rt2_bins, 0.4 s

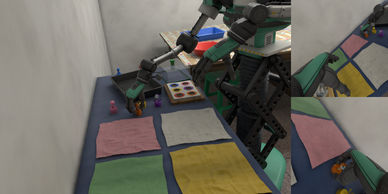R 609 -113 25, 0 0 -100, 99 16 0, 27, tips 15 24 124, 24 67 125, 6 66 125, -10 40 60, -21 40 54. L 481 296 285, 0 -1 -100, -87 49 0, 96, tips 15 12 123, 21 -106 124, 4 -106 125, -13 -107 122, -28 -104 102. Base. Camera 968 875 608, -34 -83 -44, -89 43 -11

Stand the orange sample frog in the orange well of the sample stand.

0 128 128 140 128 128 128 223 128 130 127 128 128 128 128 128 128 127 129 127 128 129 126 128 128 128 128 128 128 0 128 128 128 128 128 128 128 128 128 128 128 128 128 128 128 128 128 128
